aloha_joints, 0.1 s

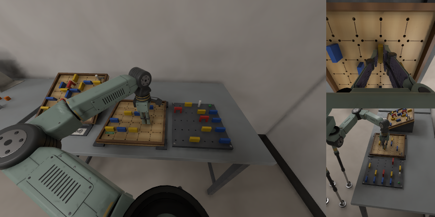R joints -74 100 79 114 76 95 48, 646 117 44, 0 -1 -100, -100 0 0, 12. Torso joints 578. Base. Camera 239 5 495, 74 4 -67, 6 -100 0
[-1.294, 1.753, 1.386, 1.992, 1.324, 1.657, 0.841, 0.10, 0.578, 0.000, 0.000, 0.000]

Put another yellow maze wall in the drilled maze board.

[-1.294, 1.752, 1.387, 1.992, 1.326, 1.656, 0.841, 0.18, 0.578, 0.000, 0.000, 0.000]
